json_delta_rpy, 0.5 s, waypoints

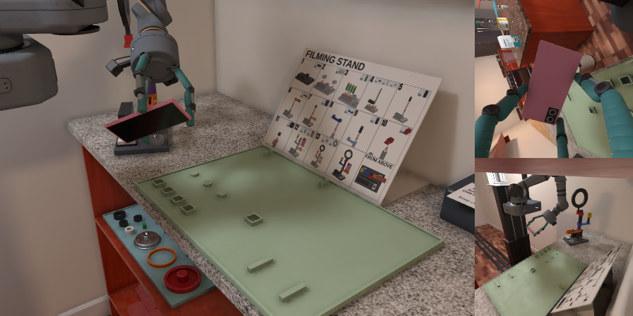R 319 -89 1094, -35 -74 -57, -28 66 -70, 100. Camera -2 -810 1386, 52 74 -43, 82 -57 -1

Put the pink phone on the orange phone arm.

{"arm": {"position": {"x": 16.8, "y": 101.9, "z": 23.9}, "rotation": {"roll": -24.3, "pitch": -10.9, "yaw": 25.9}, "grip": 0.72}}
